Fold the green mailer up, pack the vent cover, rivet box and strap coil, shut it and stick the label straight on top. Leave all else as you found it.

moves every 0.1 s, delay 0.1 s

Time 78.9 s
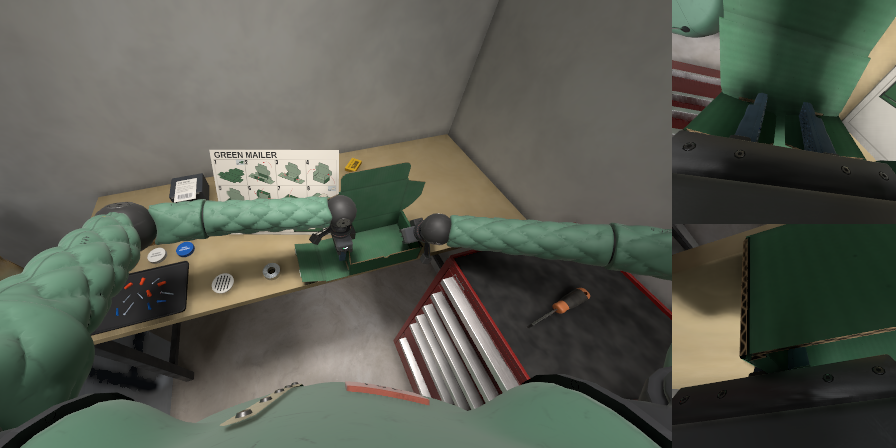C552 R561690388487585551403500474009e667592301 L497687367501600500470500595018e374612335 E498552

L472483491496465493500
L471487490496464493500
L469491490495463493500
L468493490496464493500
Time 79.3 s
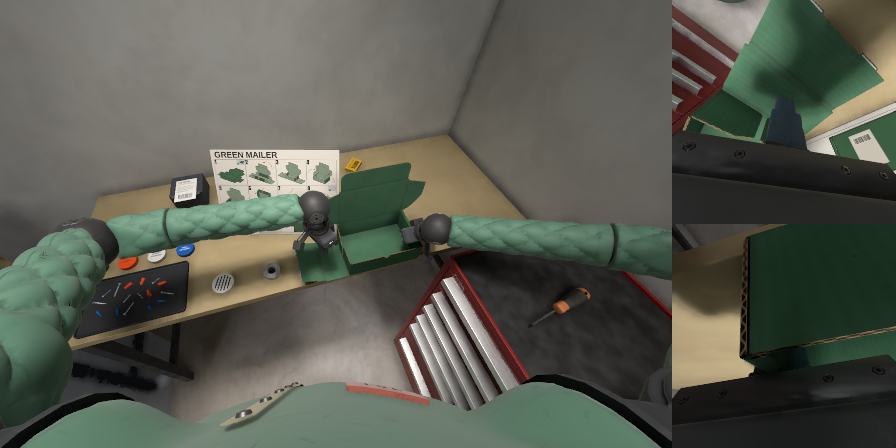C552 R561690388487585551403500474009e667592301 L485680363512599498427510567000e358615321 E498552

L468495491496464493500e466503464
L468496491496464492500e467500463
L467498491496463492500
L467501491496464493500
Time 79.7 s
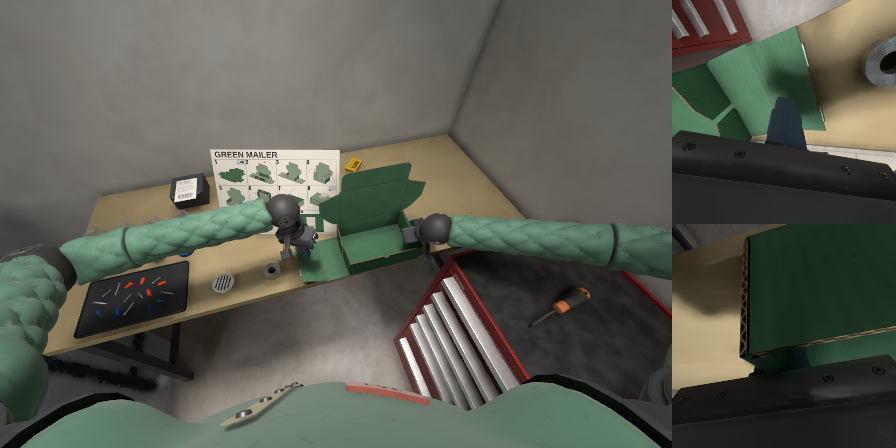C552 R561690388487585551403500474009e668592301 L471678360524597501405523519000e343615304 E498552

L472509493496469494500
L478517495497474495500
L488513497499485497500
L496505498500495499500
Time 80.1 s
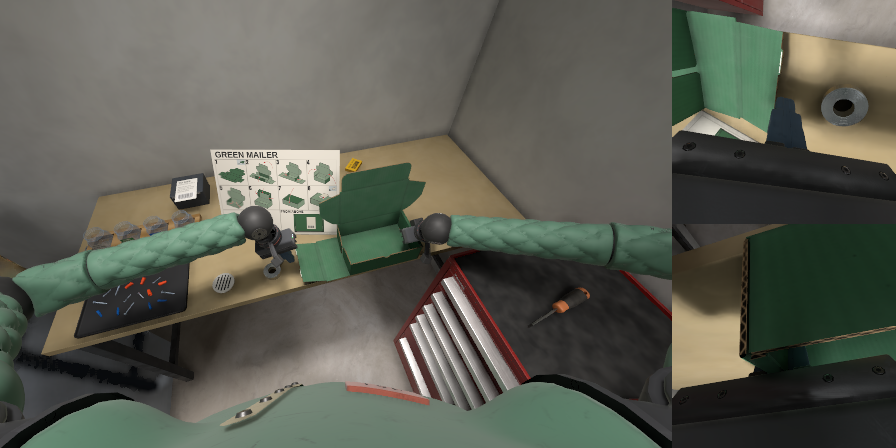C552 R561690388487585550403500474009e668592302 L461683358530595508408531477000e335617291 E498552

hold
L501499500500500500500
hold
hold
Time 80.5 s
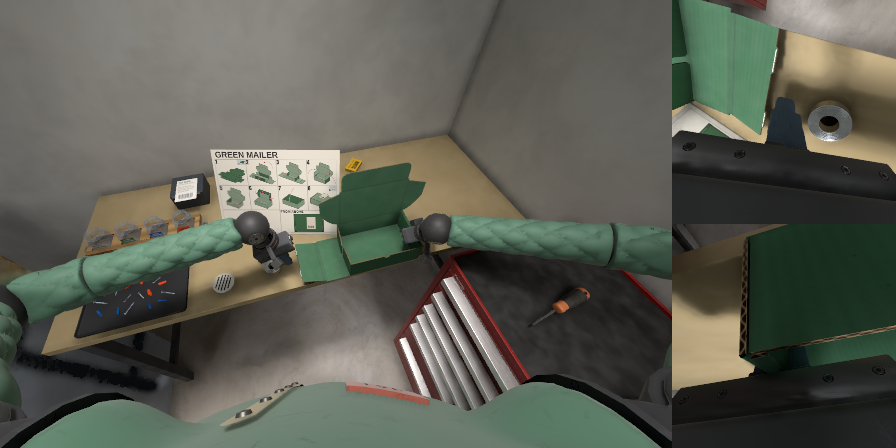C552 R561690388487585550403500474009e668592302 L460684358530595508408531475000e335617291 E498552

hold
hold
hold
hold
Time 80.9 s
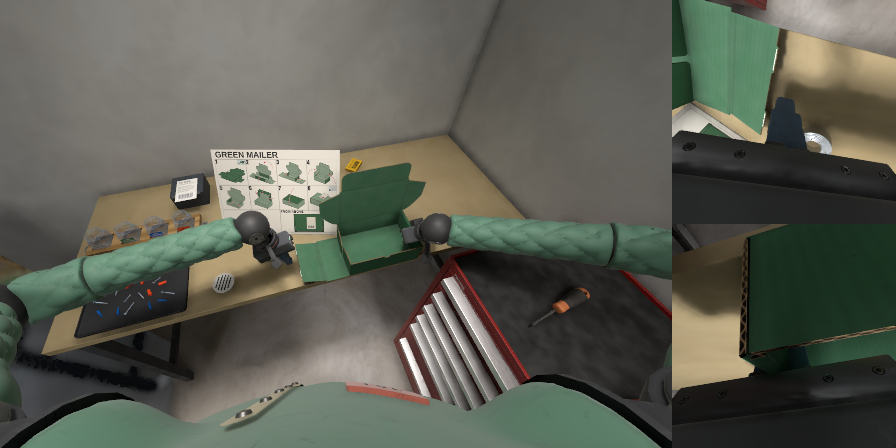C552 R561690388487585550403500474009e668592302 L460684358530595508408531475000e335617291 E498552

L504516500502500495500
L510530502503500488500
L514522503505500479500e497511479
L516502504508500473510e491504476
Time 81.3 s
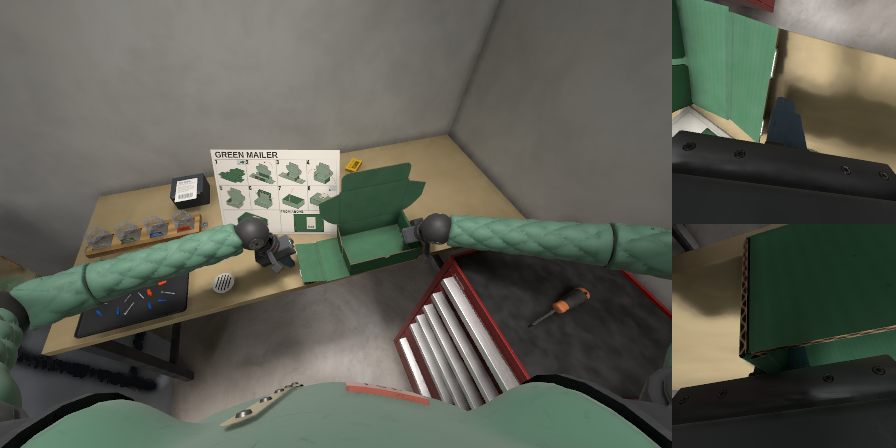C552 R561690388487585550403500474009e668592302 L463691358541591510413542476000e335621285 E498552

L513489503508499473507e489500477
L510483502507499478520e492499484
L512483503504500486500
L516485504502500494536
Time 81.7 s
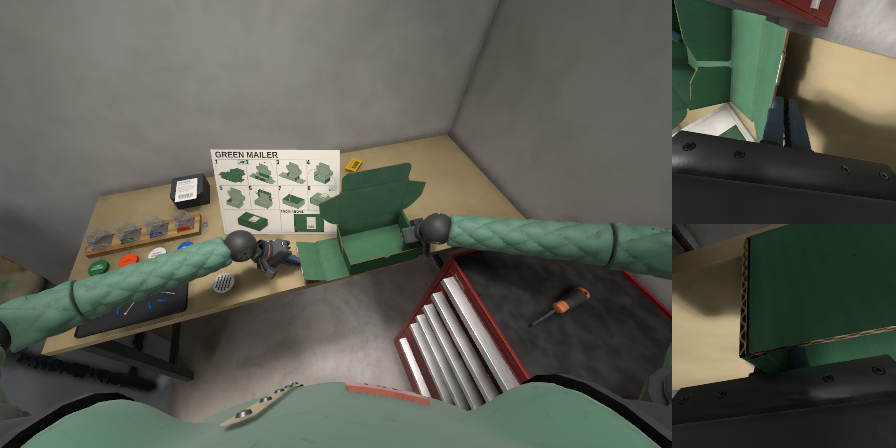C552 R562690388487585550403500474009e668592302 L469687360569570519433572482012e332620278 E498552

L520485506501500496500
L521486505501500496519
L523492505501500497500
L523498505501500499508
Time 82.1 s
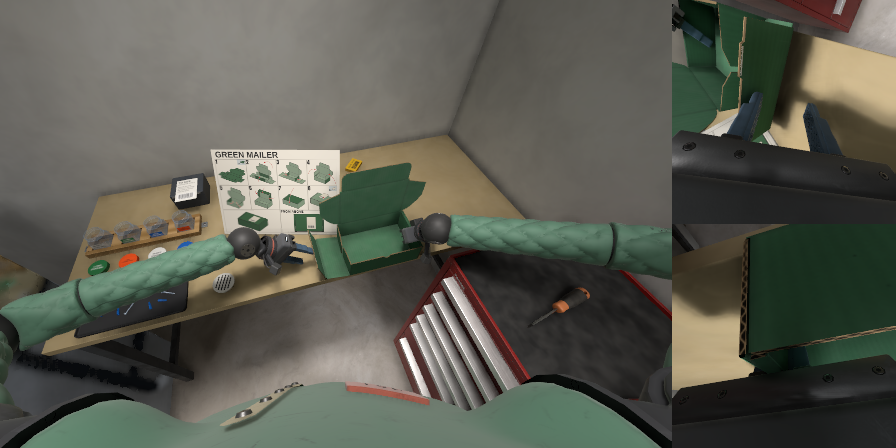C552 R561690388487585550403500474009e668592302 L478681363574565520438576483059e335624281 E498552

L522500505
L521500504500500500500
L522501505
L523501505
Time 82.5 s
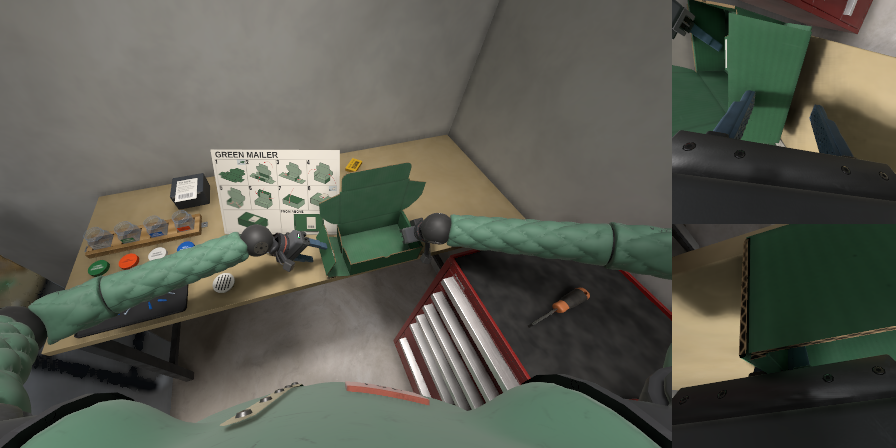C552 R561690388487586550403500474009e668592302 L486682365574564520438577483067e342630285 E498552

L522497505
L520492505e515506515
L519486505e514504516
L520483505500500502491e516504519
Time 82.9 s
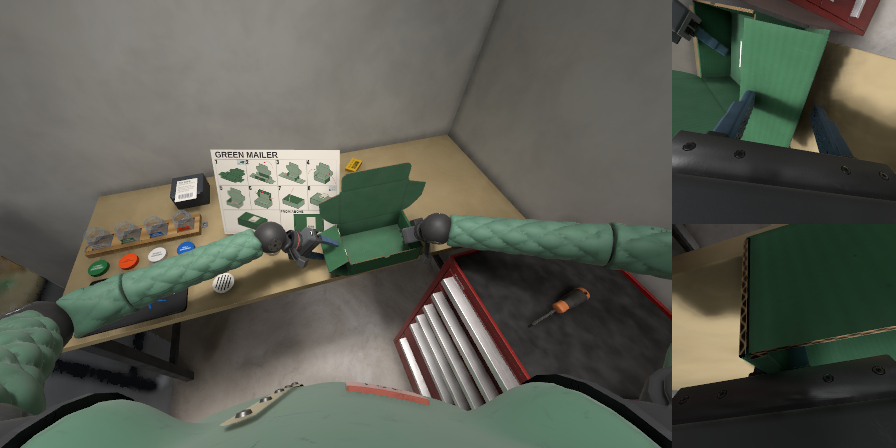C552 R561690388487586550403500474009e668592302 L495680367574564520438577483067e349633291 E498552

L521489504497500510500
L521495504495499519484
L522499506499495525500
L519502507505492528496
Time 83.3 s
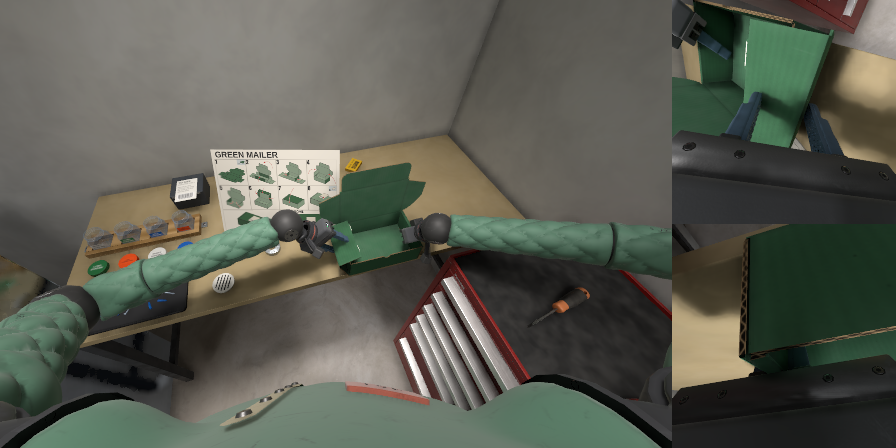C552 R561690388487586550403500474009e668592302 L504676370560578518425563480052e361635304 E498552

L510509504508491531500
L501515502509492533487e545501536
L493519501510494533500e541498533
L491521501511496531490e539499528
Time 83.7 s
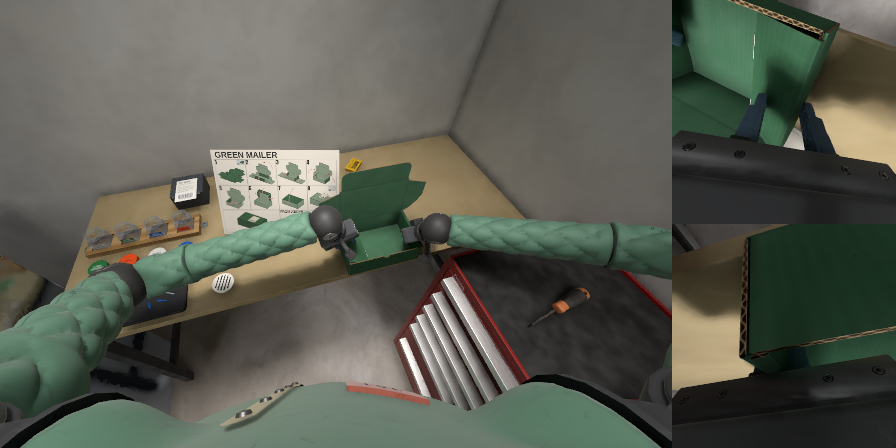C552 R561690388487586550403501474009e667592302 L506682372512593535406522475035e379636318 E498552

L490519501511497524490e529500518
L492514501510498516489
L492510500508499509500
L494509500504500503491
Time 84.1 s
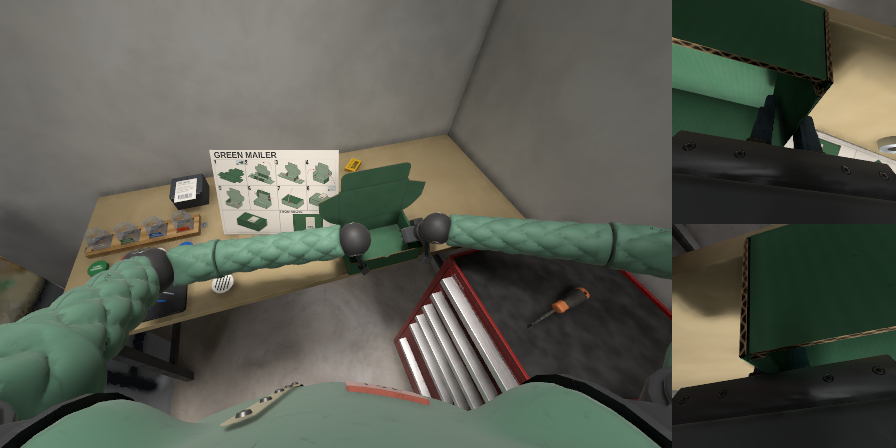C552 R560690388487586550403500475009e666592302 L504687372488587548404501473017e386636323 E498552

L495506499501500501484
hold
hold
hold
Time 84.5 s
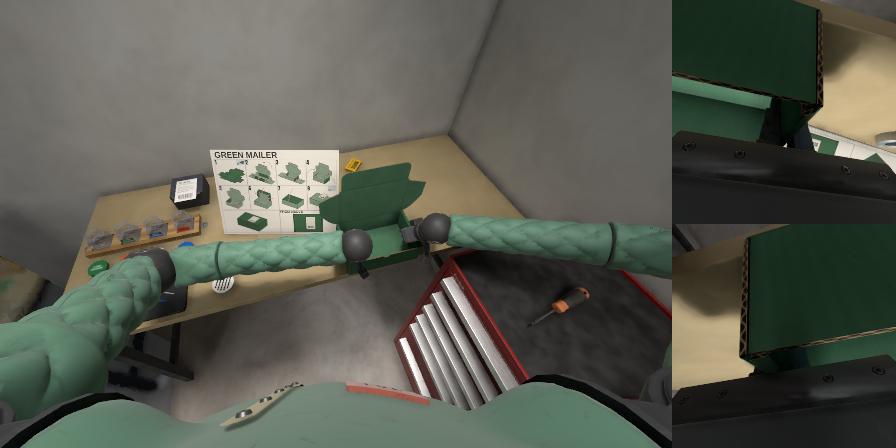C552 R561690388487586550403501475009e667592302 L503687372487586550403500474009e386636323 E498552

hold
hold
hold
hold
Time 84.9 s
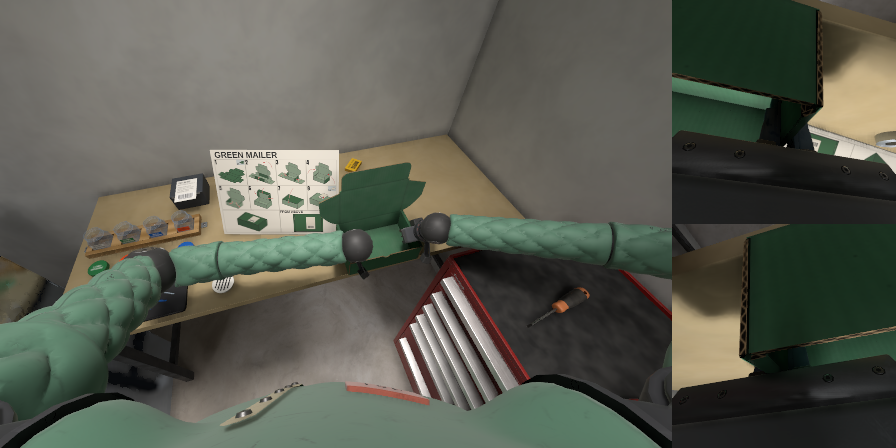C552 R561690388487586550403501475009e667592302 L503687372487586550403500474008e386636323 E498552

hold
L498508500501499500507
L498512500502499500500
L498518500
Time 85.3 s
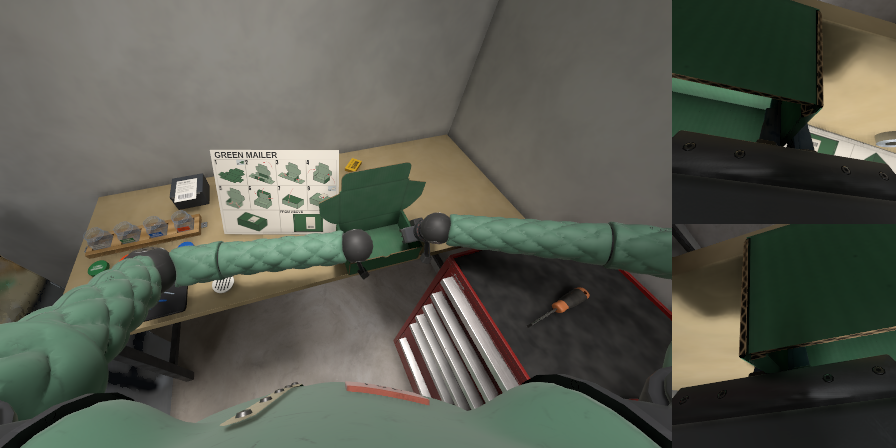C552 R561690388487586550403501475009e667592302 L503688372487585550403500474009e387636323 E498552

L498520499500500500507
L498522499
L498523500e503505497
L497522502503500501507
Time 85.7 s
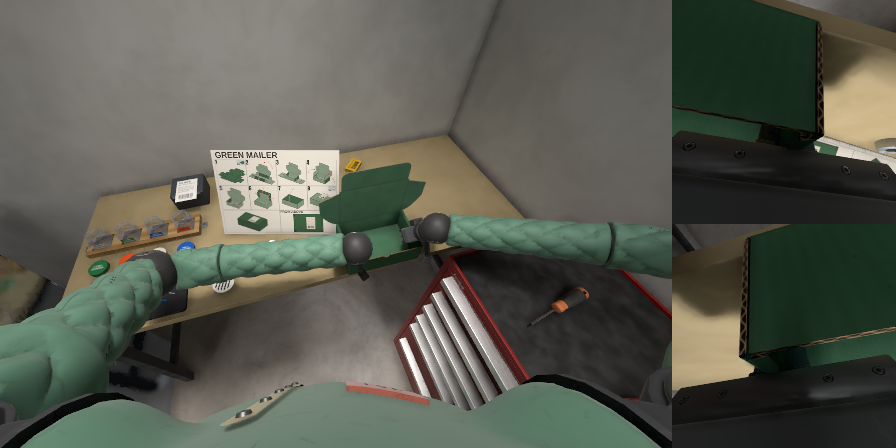C552 R561691389487586550403501475009e667592303 L503691372487587548403500474010e387638323 E498552

L497521502505500501510
L497520503506500501505
hold
hold
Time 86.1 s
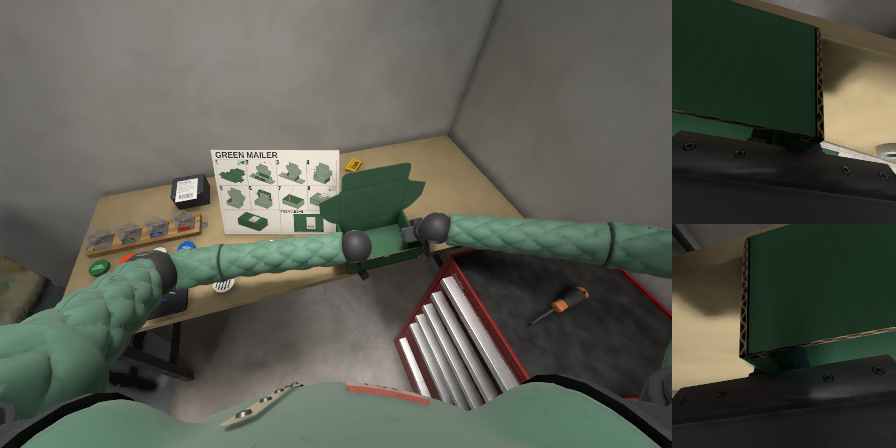C552 R561691389487586550403501475009e667592303 L504692372489588546403501474020e387638323 E498552

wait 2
L496517503
L496510503
L496503503
L496495503
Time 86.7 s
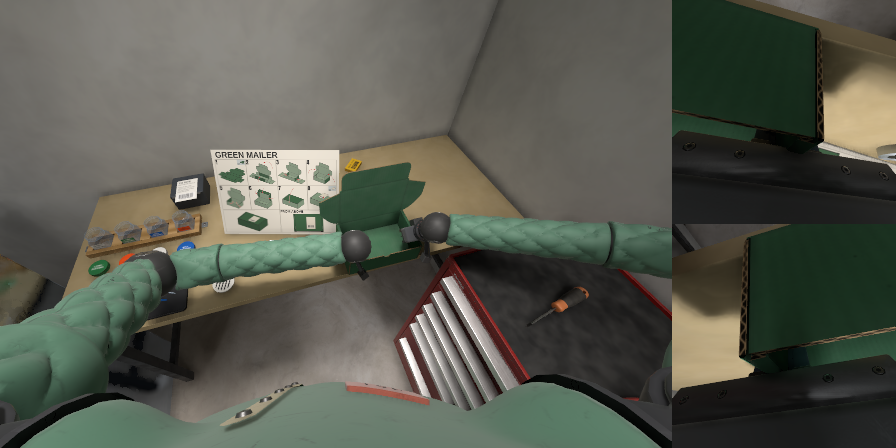C552 R561690389487586550403500475009e667592303 L504691372488588547403501474015e387637322 E498552

L496490503e502495506
L497491501
L498494499
hold
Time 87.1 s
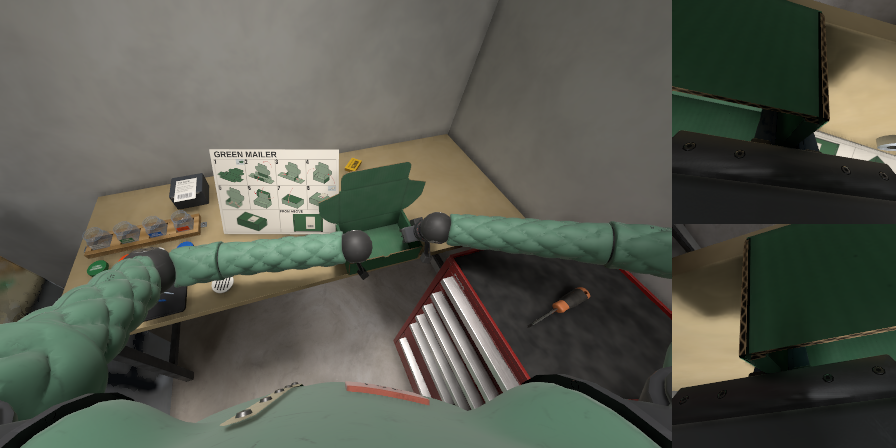C552 R561690387487586550403500474009e667592301 L503688372487585550403500474015e386636323 E498552

hold
hold
hold
hold
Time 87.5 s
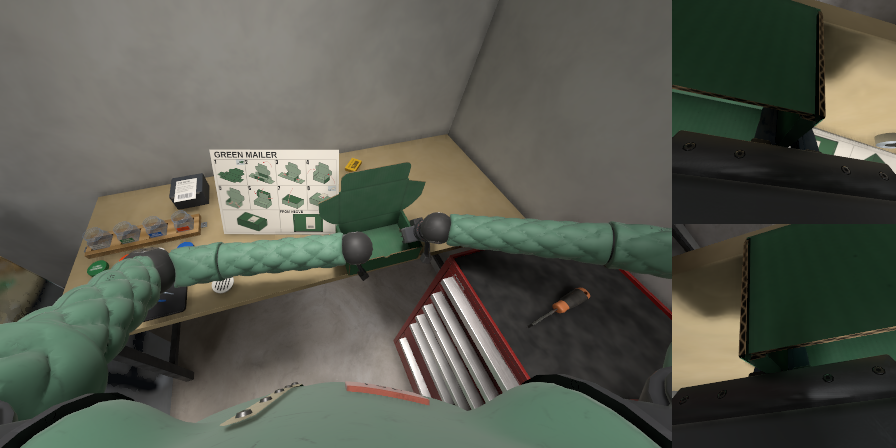C552 R561690388487586550403500474009e667592301 L503688372486585551403500474015e386636323 E498552

L498500499
hold
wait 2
R499499499503500501515e498501502 L499499499500500500509
R499490498 L499497499
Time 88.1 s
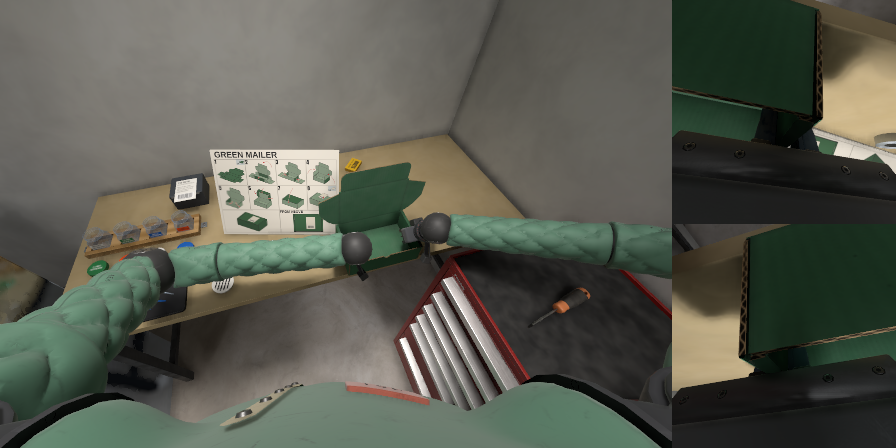C552 R561690387487586550403500474009e667591302 L503688371486585551403500474015e386636322 E498552

R499474499 L499481499
R501459500502500500540 L497464499500500500540e499489509
R509450504501500500540 L485453497499501500540e487481509
R521452509500499500540 L469454496497502500537e471477503
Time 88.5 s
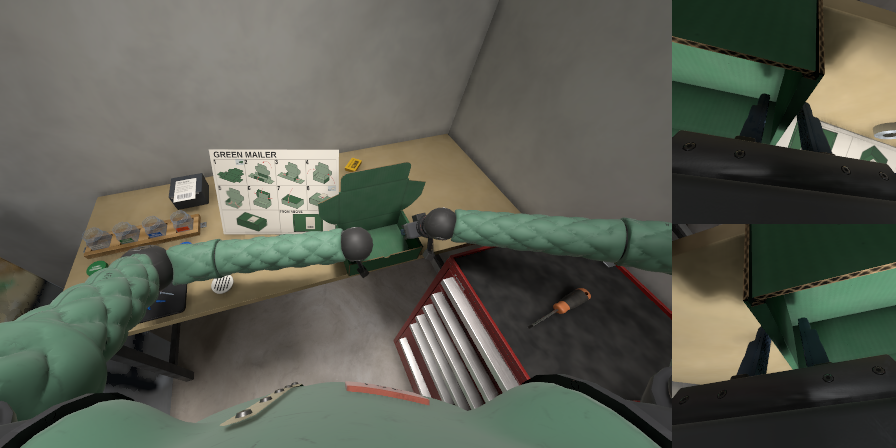C552 R561678387486585552403500474056e671584298 L501678371487585551403500474056e382632324 E498552

R538467518498496498530 L450471494494504499500e451476490
R550483526496492497500 L435490493492507499500e437474477
R554492534495490497500 L427500493490508499500e431470469
R550495540494488496500 L427503493489509498500e433466465
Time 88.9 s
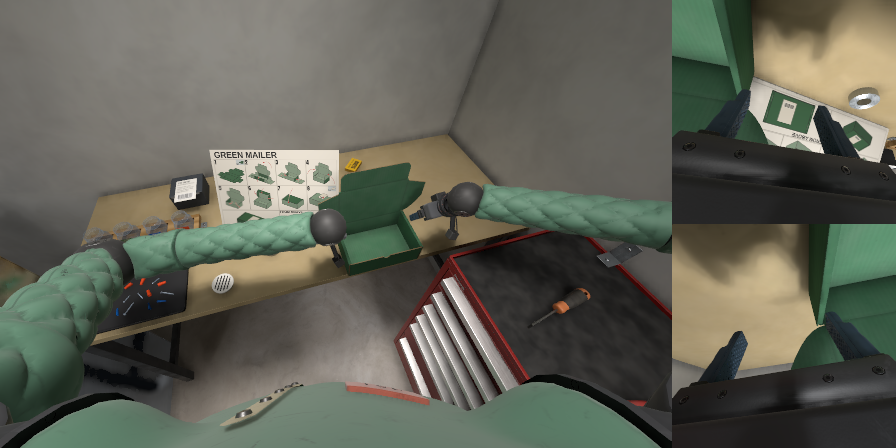C552 R582666399484587546407502465094e677572293 L475668369492590542401499483082e357620316 E498552

R535498549494488496500 L428506491489509498500e438466461
R516501557494488496500 L431511490490508499500e447468461
R500502562494488495500 L436525488490507499500e458475462
R489503563494488495500 L447535488492506499500e469484467
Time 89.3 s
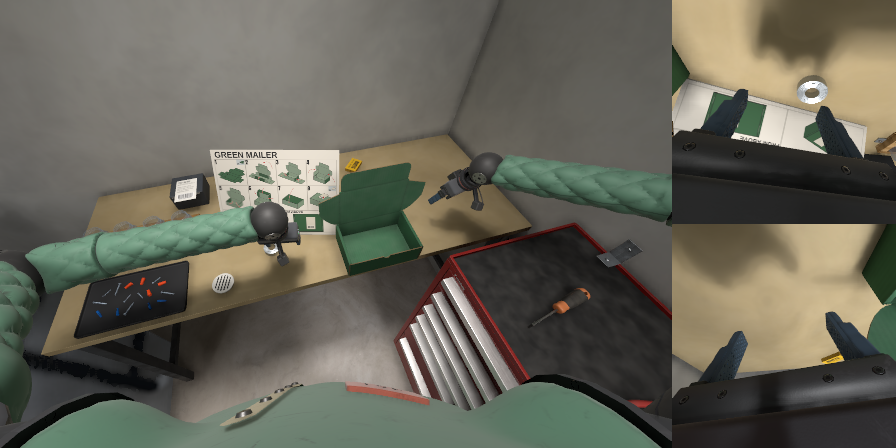C552 R592666419482592536414503450094e670570307 L449672366498595530400499495082e333606298 E498552

R484503563494488495500 L467525491495504499500
R485504561494488496500 L489508495
R485506562494488496500e439515561
R485512559494489495500e432516559
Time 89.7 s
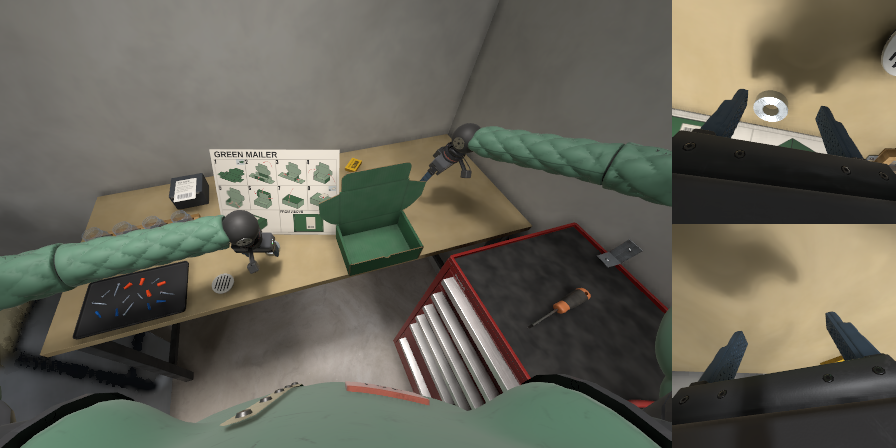C552 R587669449482596522426501433094e651574330 L439681362500597524400500500082e329604292 E498552

R484524555495490496500e425523555 L500498499
R487534544497492497500
R491525525
R496508507500499498500
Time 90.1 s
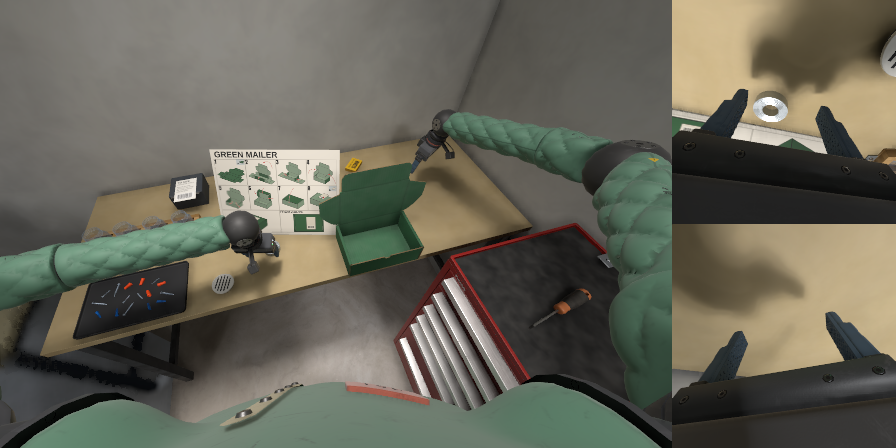C552 R581680468483598514434499425094e628582345 L439681362500597524400500499082e329603291 E498552

hold
R501499496
hold
hold
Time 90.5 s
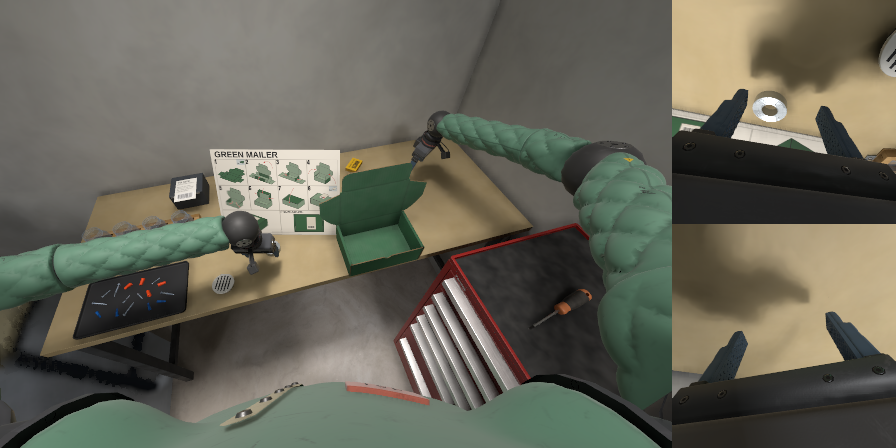C552 R581680469484598514434500425094e627582346 L439681362500597524400500499082e328604291 E498552

R500500500 L500500501
R501501500 L501500501
hold
hold
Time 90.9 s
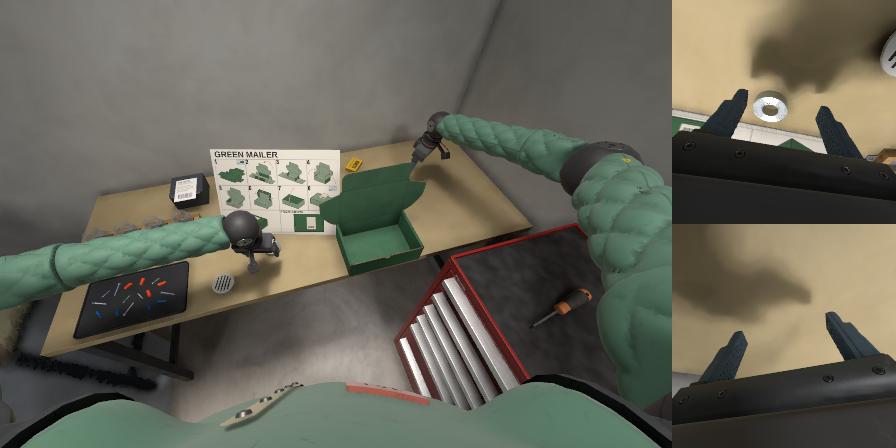C552 R582681469485598514434500425094e627583346 L439681362500597524400500499082e329604292 E498552

hold
hold
B500500501
B500499510
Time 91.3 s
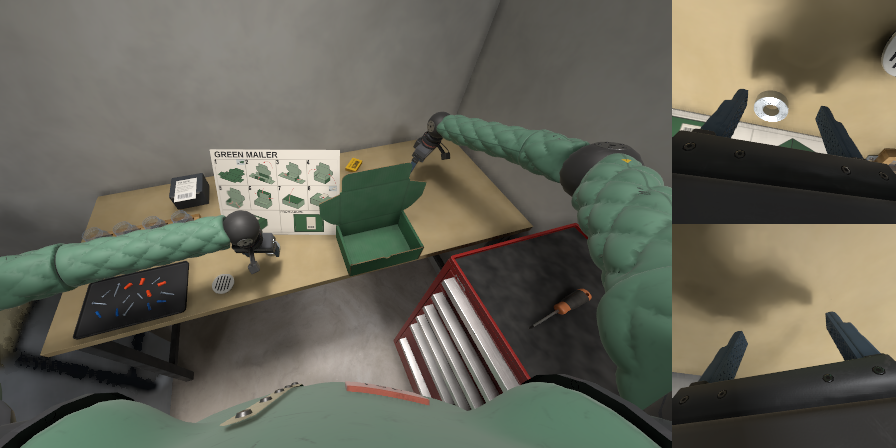C552 R582681469485598514434501425094e627583346 L439681362500597524400500499082e329604292 E498552

B501496527
B501494544
B501493554
L499499499 B501492560
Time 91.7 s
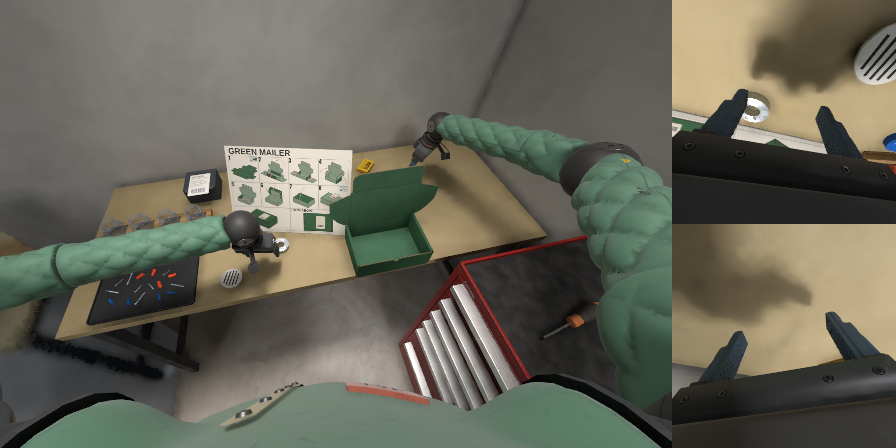C552 R582681469484598514434500425094e624583349 L439681362500597524400500499082e327604288 E498552

B501493556
B501494548
B501496532
hold
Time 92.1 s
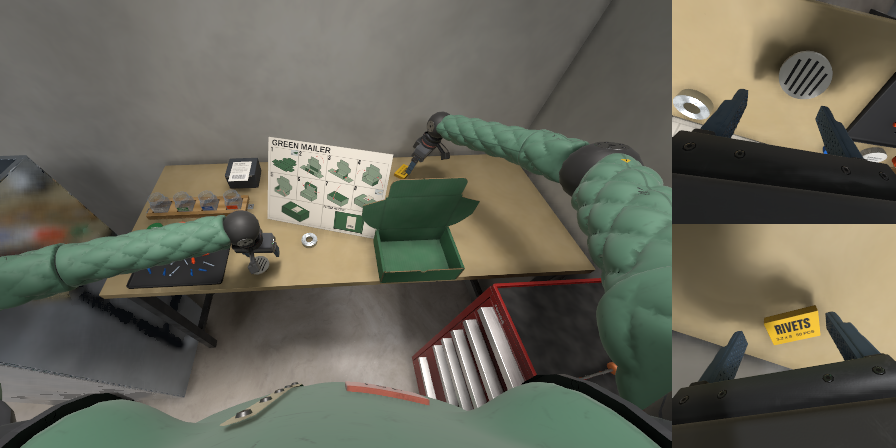C552 R582681469485598514434501425094e628582346 L439681362500597524400500499082e329604292 E498552

hold
R502499499
hold
hold
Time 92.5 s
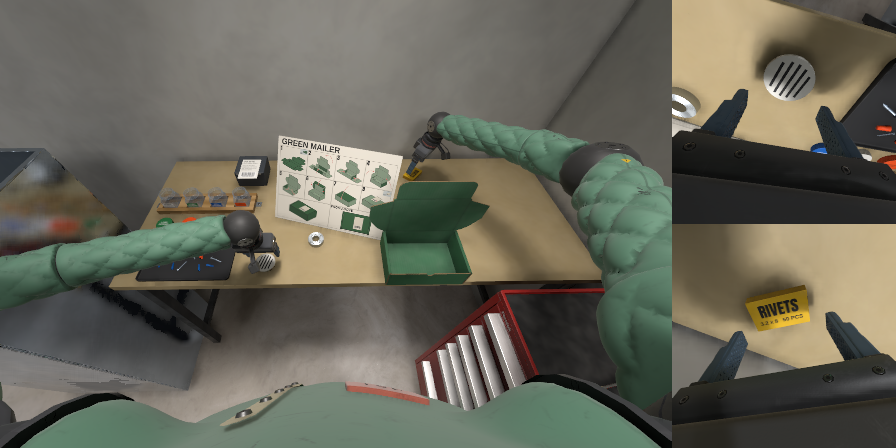C552 R582681469485598514434500425094e627583346 L439681362500597524400500499082e329604292 E498552

R499498498 L499501498 B500500500
L499514494
L498527490
L499527492
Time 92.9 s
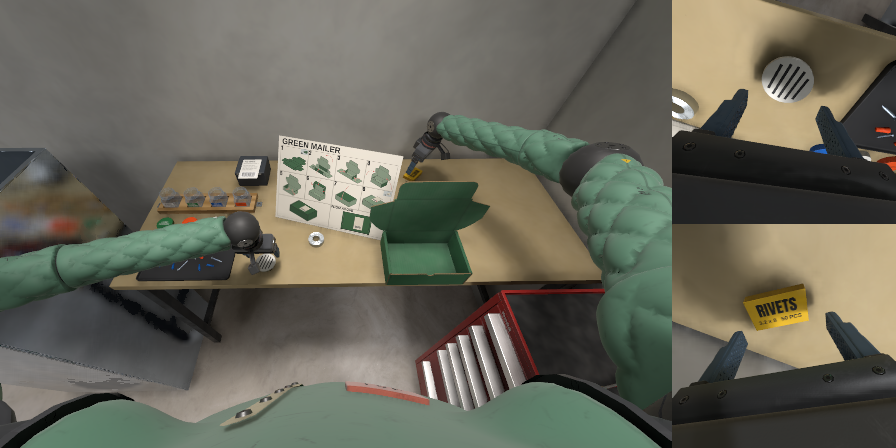C552 R582681469485598514434501425094e627583346 L439685361500597524400500499082e329606290 E498552

L500518496
L501508499
L501502499500501500500
hold
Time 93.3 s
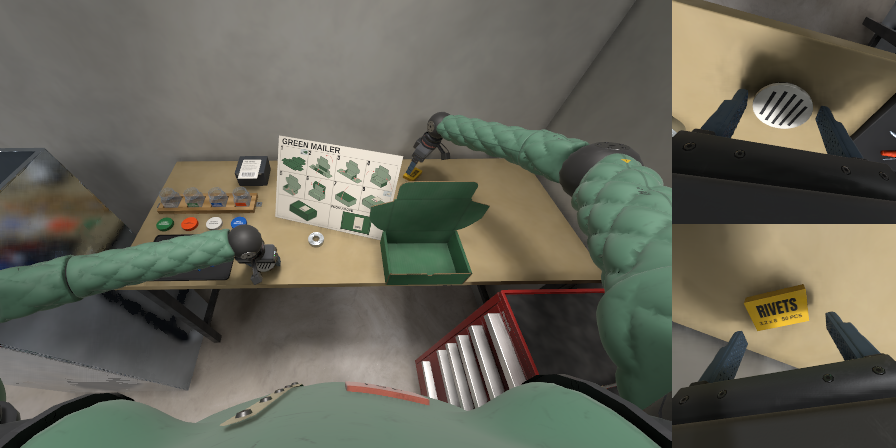C552 R582681469485598514434501425094e627583346 L439692360500597524400500500082e330608289 E498552

L500499498500500500497
hold
hold
L500499499501500500497
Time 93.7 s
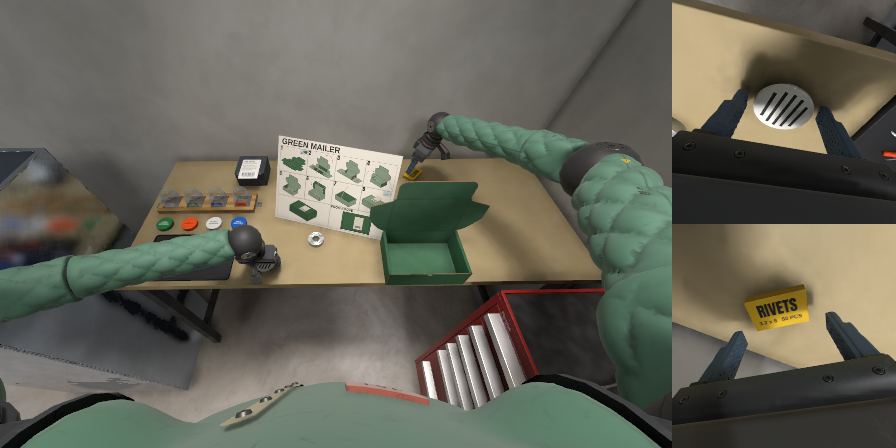C552 R582681469485598514434501425094e627583346 L439692360500597524400500500079e330608289 E498552

hold
L500499499500500500497
hold
L501499499500500500497
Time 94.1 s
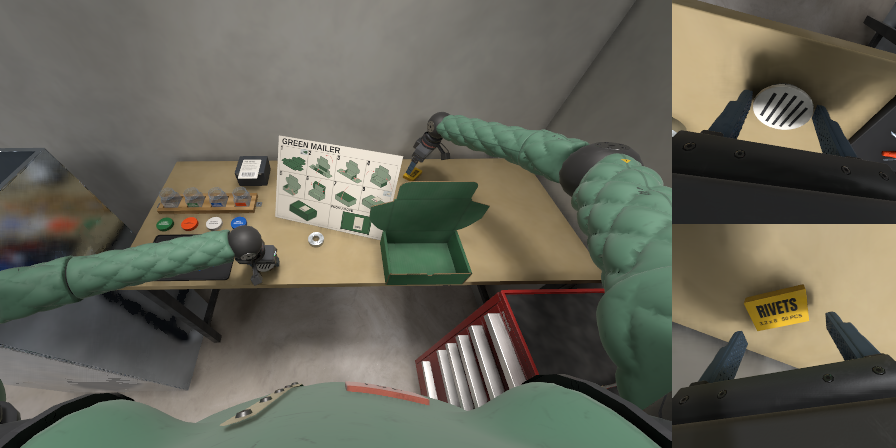C552 R582681469485598514434501425094e627583346 L439693360500597524400500500073e330608289 E498552

hold
L500499499500500500497
hold
L500498499500500500497
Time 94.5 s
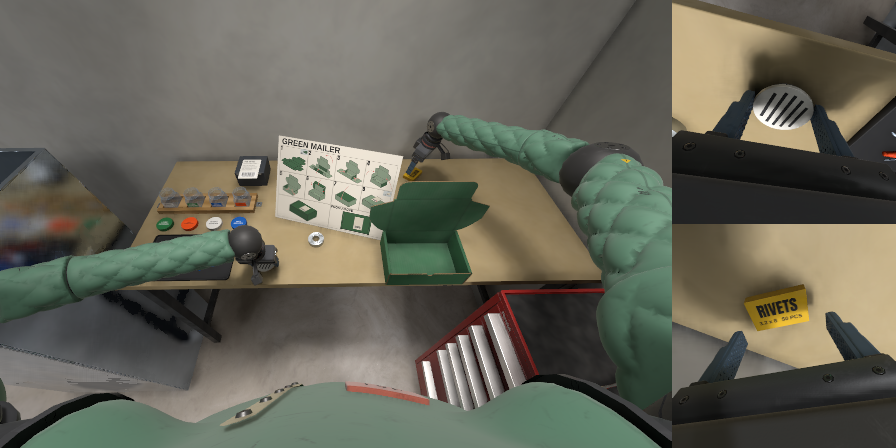C552 R582681469485598514434501425094e627583346 L439693360500597524400500500067e330609289 E498552

hold
L500499499500500500497
L500499499
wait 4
L500498499
L500497498
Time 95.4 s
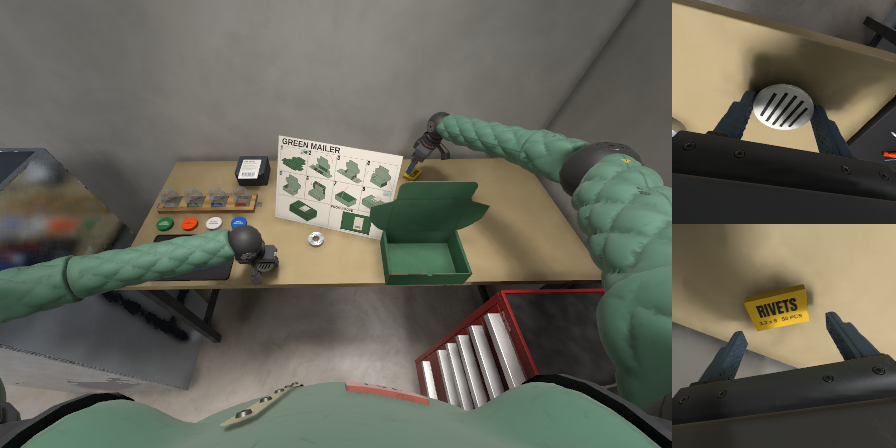C552 R582681469485598514434501425094e627583346 L439693360500597524400500500067e330608289 E498552

hold
hold
hold
L500484499
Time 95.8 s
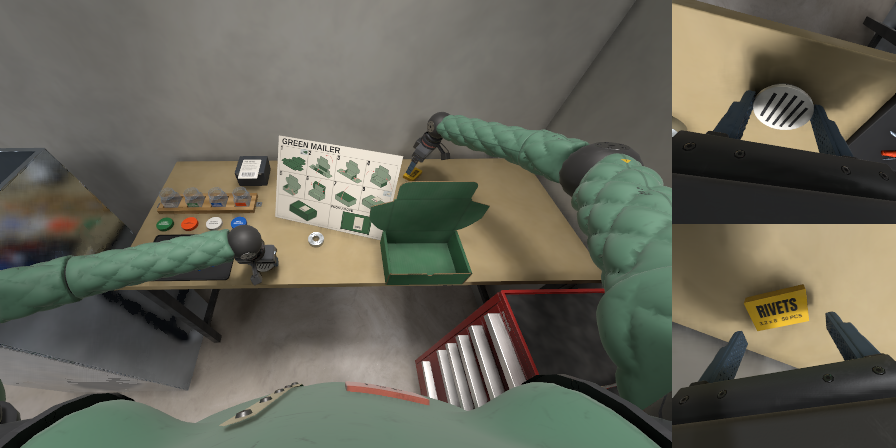C552 R582681469485598514434501425094e627583346 L439692360500597524400500500067e330608289 E498552

L500466498e497487508
L503447499e495480511
L510439499e500483516
L533452498e517501529
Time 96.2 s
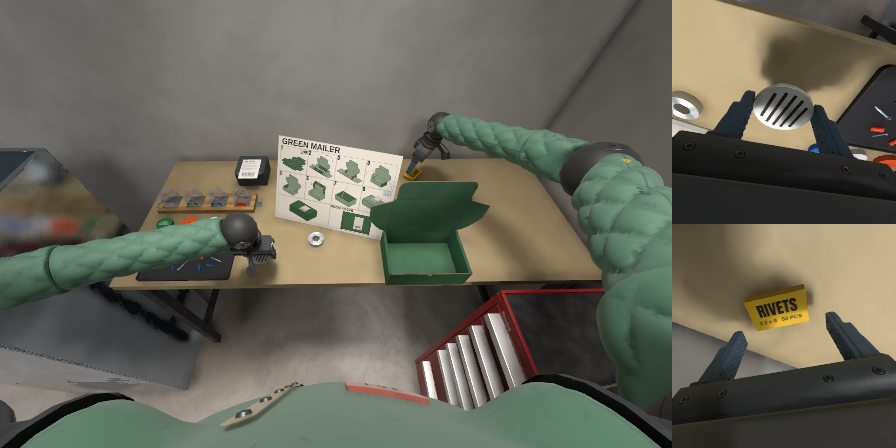C552 R582681469485598514434501425094e627583346 L442670359500597524400500500067e328601292 E498552

L555474497e536520542
L569488497e551530549
L571497497e556532546
L572500496e561531544
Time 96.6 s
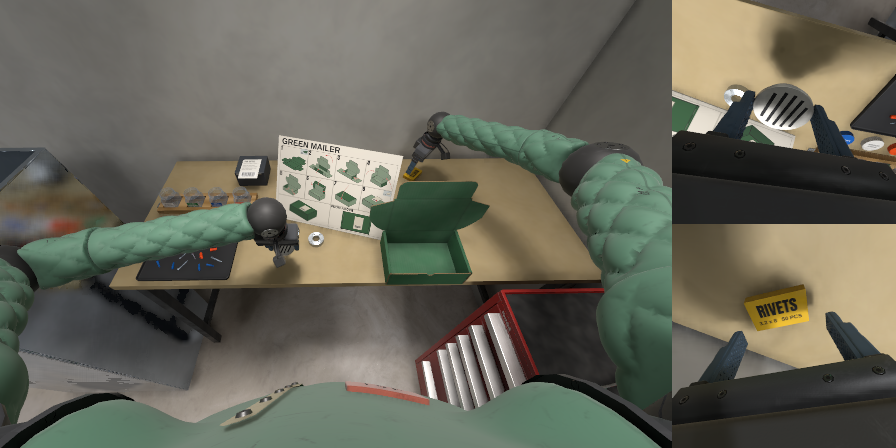C552 R582681469485598514434500425094e627583346 L466666358500597524400500500067e345611309 E498552

L571499495e564528541
L571499496e566526537
L571499495e568523534
L568500496e567519529
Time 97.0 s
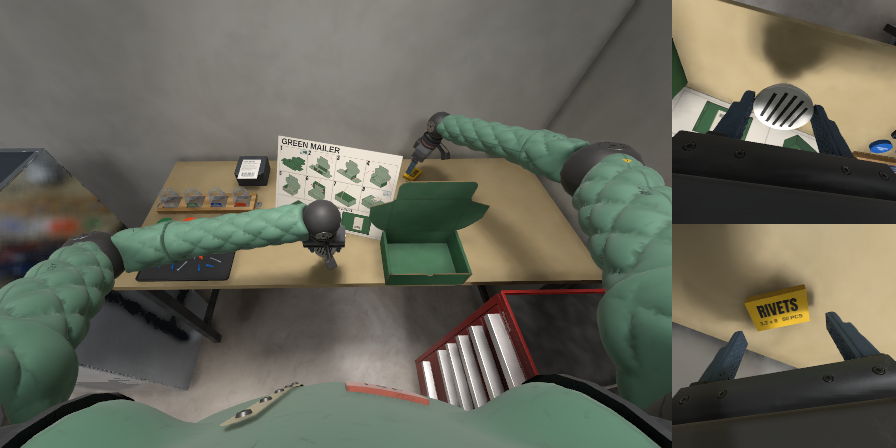C552 R581681468484598514434500425094e627582346 L497666356500597524400500500067e373623325 E498552

L568499496e568516526
L568499496e569513522
L569499496e569511519
L570499496e571508515
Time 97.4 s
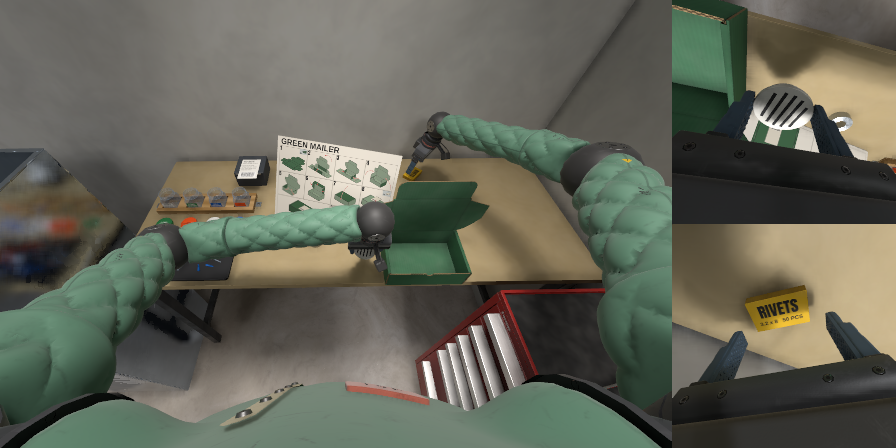C552 R581681468484598514434500425094e626582346 L527666355500597524400500500067e402629334 E498552

L569499496e571506512
L570499496e571503509
L569500496e570501506
L569504496e570500502
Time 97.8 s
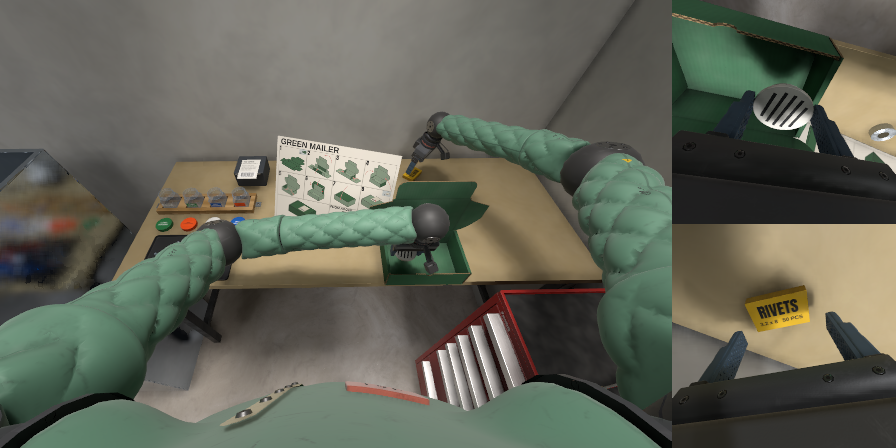C552 R581681468484598514434500425094e626582346 L557667354500597524400500500067e432630338 E498552

L563513497e563501496
L547533497e547507490
L529550498e529513485
L510548499e513514487
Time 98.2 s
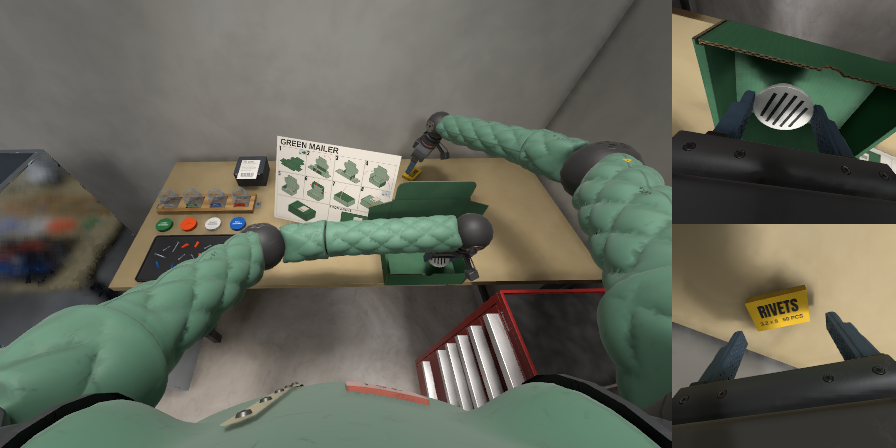C552 R580681468484598514434500425094e625582346 L578681353499597524400499500067e452633334 E498552

L501534500e505510491
L497519499
L498509499500500500513
L499503500
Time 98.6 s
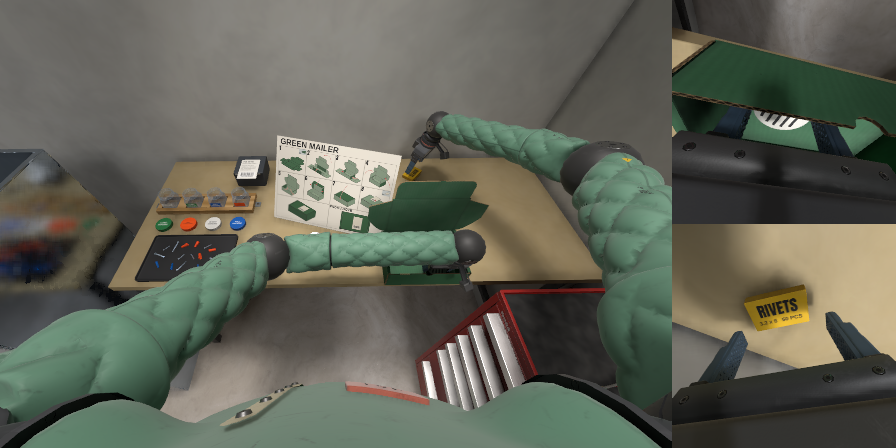C552 R580681468485598514434501425094e626582346 L579691353500597524400500500067e453637331 E498552

hold
hold
hold
hold
hold
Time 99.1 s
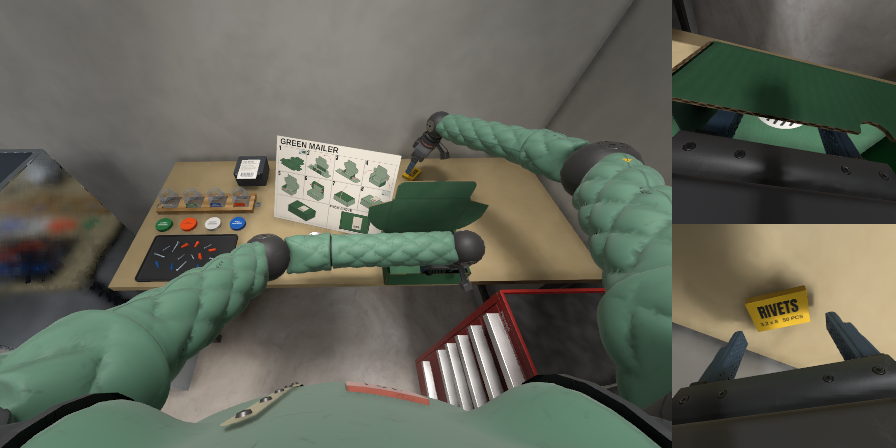C552 R580681469484598514434500425094e625582346 L579691353500597524400500500080e453637331 E498552

hold
L498498499
hold
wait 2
L499477499
